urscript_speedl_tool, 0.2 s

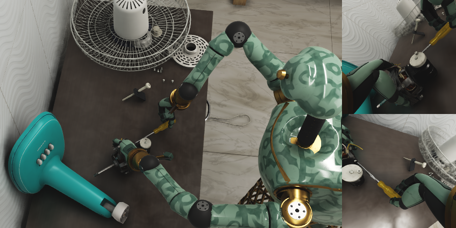R 36 1564 879, 7 93 -36, -56 33 76, 10, tips 14 26 105, 19 49 105, 4 49 105. L -88 1567 762, -12 99 12, 61 17 -78, 71, tips 3 1 103, 19 -84 106, 4 -81 105. Camera 1615, 3 86 50, 100 -3 0

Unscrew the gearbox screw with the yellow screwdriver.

speedl(in_tool([0.001, 0.006, 0.004, 1.13, 0.05, 0.15]), a=5) # right
rq_move(253) # right
set_thumb([0.000, 0.000, 0.000]) # right
set_index([0.000, 0.000, 0.000]) # right
set_middle([0.000, 0.000, 0.000]) # right
speedl(in_tool([0.002, -0.002, 0.000, 0.00, 0.00, 0.00]), a=5) # left
rq_move(78) # left
set_thumb([0.000, 0.000, 0.000]) # left
set_index([0.000, 0.000, 0.000]) # left
set_middle([0.000, 0.000, 0.000]) # left
